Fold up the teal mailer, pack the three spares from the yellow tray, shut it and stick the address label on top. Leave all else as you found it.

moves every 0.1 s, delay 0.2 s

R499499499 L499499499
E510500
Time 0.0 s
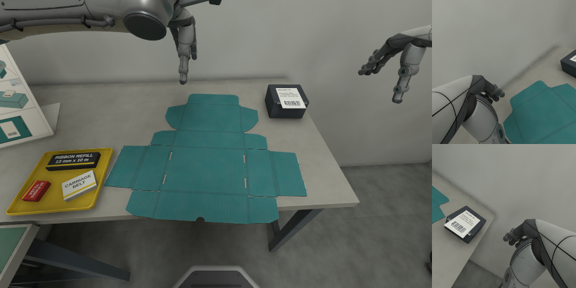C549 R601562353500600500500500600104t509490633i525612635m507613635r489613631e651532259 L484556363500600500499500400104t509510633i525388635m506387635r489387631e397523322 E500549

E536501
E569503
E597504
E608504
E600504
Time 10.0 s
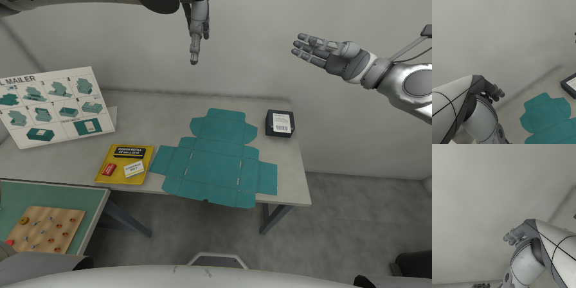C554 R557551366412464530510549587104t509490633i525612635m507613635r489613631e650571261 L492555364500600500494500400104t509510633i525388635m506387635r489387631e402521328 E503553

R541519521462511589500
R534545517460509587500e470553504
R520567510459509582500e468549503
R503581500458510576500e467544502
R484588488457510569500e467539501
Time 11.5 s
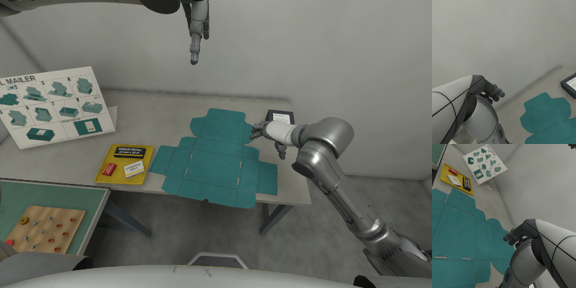C554 R543631342501598519430487570104t509490633i525612635m507613635r489613631e608630258 L492555364500600500494500400104t509510633i525388635m506387635r489387631e402521329 E503553

R495501492495500502500
hold
hold
hold
hold
R500499499
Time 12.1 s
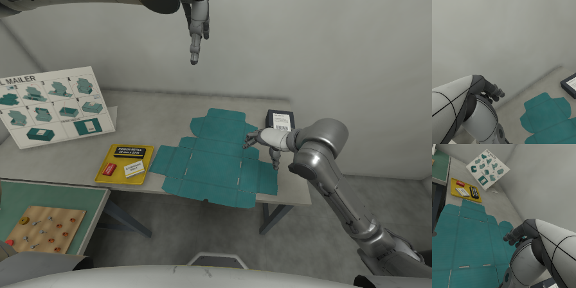C554 R538633335494600506431492572104t509490633i525612635m506613635r489613631e605632258 L492555365500600500494500400104t509510633i525388635m506387635r489387631e402521328 E503553

R500498498
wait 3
Lm500501500
Li497500500m499516499r500509501
Li494500500m498543486r499540495
Li493500500m500558462r500566467
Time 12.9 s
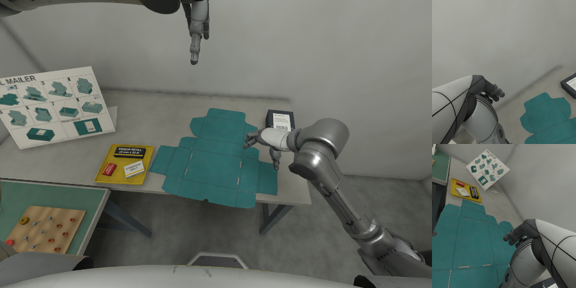C554 R538632335494600506431492572104t509490633i525612635m506613635r489613631e605632258 L492555365500600500494500400104t509510633i525388635m506388635r489387631e402521328 E503553

Li495500500m501545450r500556446
Li497500500m502521461r502527452
Lm501505482r501504473
Lm500501494r501500490
Lr500500495
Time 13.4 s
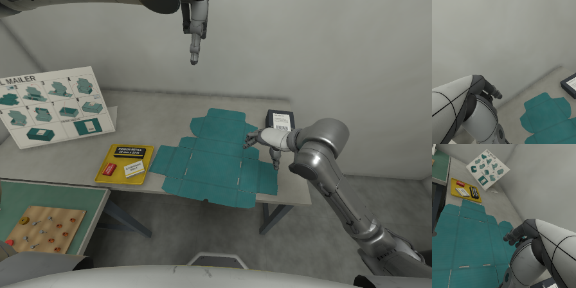C554 R538632335494600506431492572104t509490633i525612635m506613635r489613631e605632258 L492555364500600500494500400074t509510633i517388634m506452583r489457579e402521328 E503553

Rm500499500 Lr500500498
Ri497500500m499484499r500491501
Ri494500500m498457486r499460495
Ri493500499m500442461r500434467
Ri495500499m501455450r500445446
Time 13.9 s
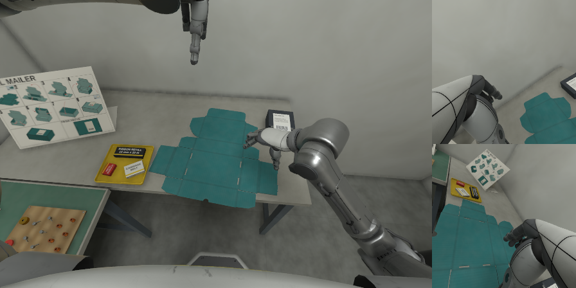C554 R538632335494600506431492572101t509490633i523612635m506602635r489607632e605632258 L492555365500600500494500400073t509510633i516389635m506453580r489457572e402521328 E503553

Rm502479462r502473452
Rr501495475
Ri499500500m500499494r501500491
Rr500501494
Rt500502501i499498501 Lt500498500i500501500
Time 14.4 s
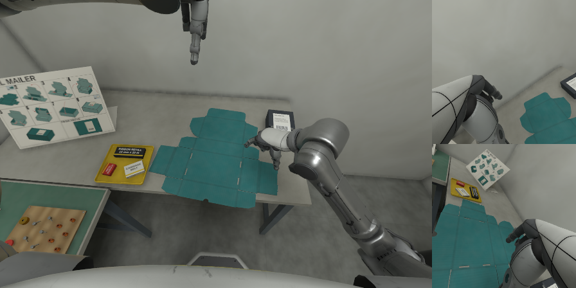C554 R538632335494600506431492572074t509490633i517612634m506547582r489543576e605632258 L492555365500600500494500400073t509510633i516389635m506453580r489457572e402521328 E503553

R499504500500497500500t501506501i500491502r500500498 L497507498500504500500t501494501i500504501
R497513502500492499500t501509501i500487502 L492518496500510500500t502491501i500507501
R495522505499486498500t501510500i500487500e505496506 L487530495500517500500t502490500i500507499
R494528506498482497500i500490498e506493511 L482540494500522500500t502490500i500504499
R494534507498480496500i500491495e505492513 L480546494500524499500t502490498i500503498
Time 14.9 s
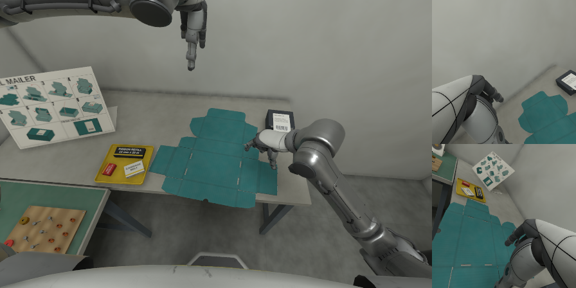C554 R538637336495600505425493566062t510496634i516601636m506547580r489543571e606631259 L490561364500600500483500401060t510502634i517399637m506453580r489457572e399524328 E503553

R494539507498479496500t500502498i500491492e503493514 L480547493500525499500t502490495i499504499
R496542505499484498500t501506499i500491490e499498508 L480547492500526500500t503490492i500507496
R498542502500492499500t502509496i500495494e496503498 L481547492500526500500t503490490i500510493
R500537499500497500500t502510493i500496496e494506493 L481548493500526499500t501495495i500510490
R500528499t502510491i500496499 L481548493500525499500t501498497i500510492
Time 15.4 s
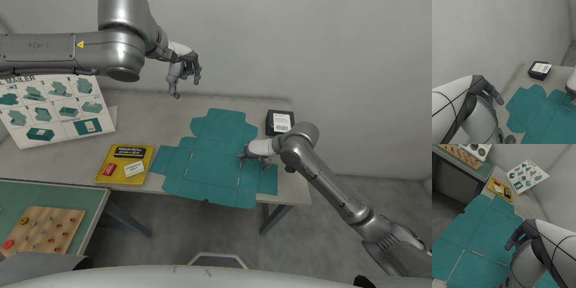C554 R536658339500600500407500538043t511506633i516584625m506547580r489543571e609628263 L480586361499600500440499420039t513485627i516408633m506453580r489457572e380541317 E503553

R500516499t502509492 L480548493500525499500t500499499i500504495
Rt500507500i501493498m500500499r500500499 L481547494500526500500i500503498
R501500499t499498501i500499500m501500500r500500501 L481547494500526500500t500499499
Rt500499498i500501500 L481547493500525500500t500498500
Rt500501497m500500501r500500501 L482549493500525500500t499500502i500502500
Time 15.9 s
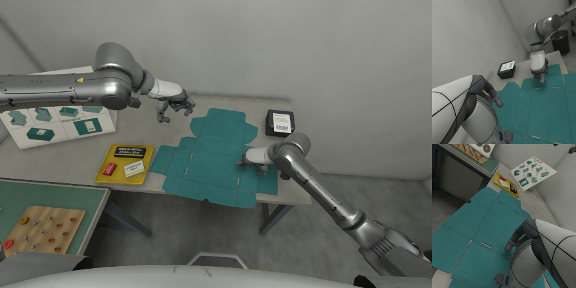C554 R536668340500600500407500536026t514520625i517577623m506547580r489543571e607631261 L469613358500600500409500458029t514481623i516419624m506453580r489457572e369551307 E503553

Rt500502500i500499500 L483553494500524500500t500496501i501506499m500500498r500499498
Rt500509500i501490497m500500498r500500497 L486556495500519500500t500501500i500501500m501500500r500500499e508523506
Rt500501499i500501500m500499500r500500499 L491559496500513500500t500497498i500502499r500500499e511528507
Rt500501498i500501500m500499500 L496558497501507501500t500500499i499496501m500500501r500500501
Rt500497499i499506502m500500501r500500501 L499555498501503501500
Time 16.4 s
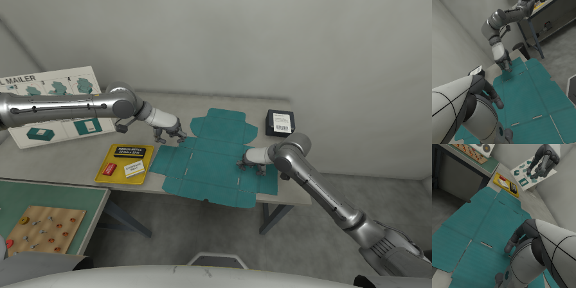C554 R536668340500600500407500536021t515523624i518574622m507547579r489543570e607631260 L460642355501600499400501497025t515479623i517423623m507453579r489456570e370560306 E503553

Rr500500501 L500545498
L501533499i500499500
Ri500501500 L501519499
L500507499
hold
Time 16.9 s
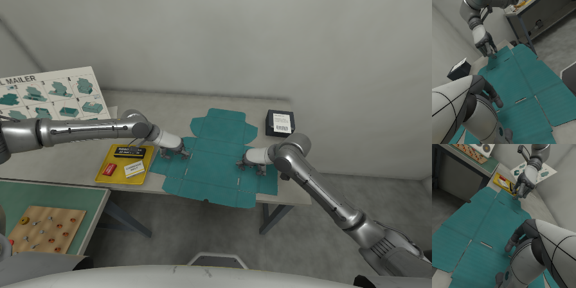C554 R536669340500600500407500536026t515521622i517580624m507547580r489543571e607631260 L459668354500600499400500502026t515479622i517420624m507453580r489456571e375576307 E503553

hold
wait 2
L501498499
L501497498
hold
hold
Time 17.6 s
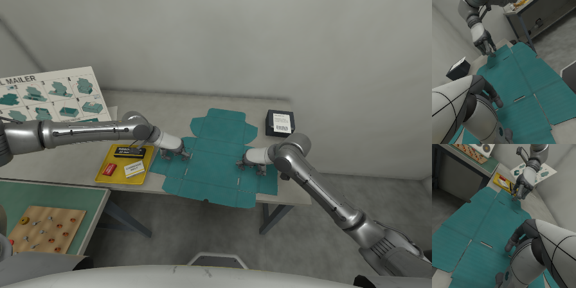C554 R536669340500600500407500536027t515521622i517580624m507547580r489543571e607631260 L459669354500600500400500502026t515479622i517419624m507453580r489456571e376577307 E503553

R500501499 L501500499
R500506500 L501506500
R501512500 L502512501
R501514500 L502515502
R501514500 L501515502500501500500e509508505
